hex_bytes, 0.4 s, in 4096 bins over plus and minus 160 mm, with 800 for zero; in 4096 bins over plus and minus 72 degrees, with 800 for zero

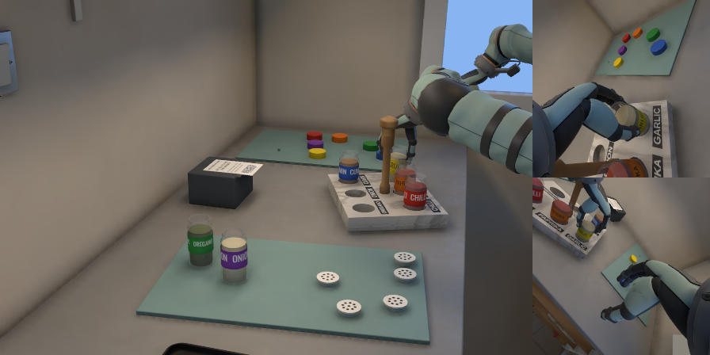R 463 384 1465, 0 100 0, -99 0 15, 54, tips 13 6 105, 20 72 105, 5 73 105. L 292 444 1334, 0 100 0, 70 0 -71, 37, tips 15 -12 105, 20 -61 105, 5 -62 105. Base. Camera 530, 0 35 94, 100 1 0

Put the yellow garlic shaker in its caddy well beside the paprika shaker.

8008008008008008005258008008008008008008008008007FF80285D800800800BB3800800800800800800800800800800800800
